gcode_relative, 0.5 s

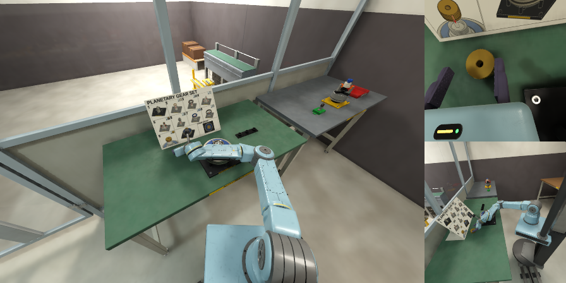R 580 363 51, 69 44 -58, 54 -84 0, 69. Base. Head 2 46. Camera 21 187 672, 70 2 -72, 3 -100 0

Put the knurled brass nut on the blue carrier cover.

G91 G1 X10.1 Y7.3 Z-24.1
